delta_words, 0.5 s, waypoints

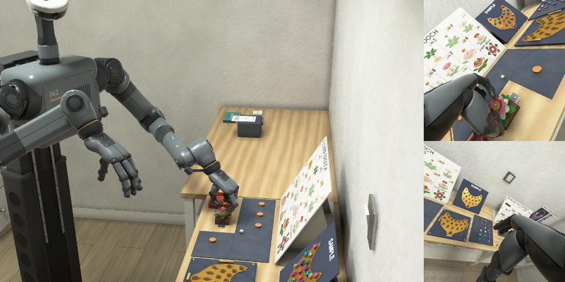R -251 611 1215, 0 100 0, 84 0 -55, 96, tips 17 -13 122, 29 106 123, 6 107 125, -18 107 121. L 28 925 1619, -1 100 1, -85 -1 53, 17, tips 17 -22 108, 26 -67 110, 6 -44 70, -13 -40 62. Base. Camera 967, -1 38 92, 100 2 0

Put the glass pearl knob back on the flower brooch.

R right 0 L right 0 open 10t500506499i501492499m500500504r500500505 B500500500
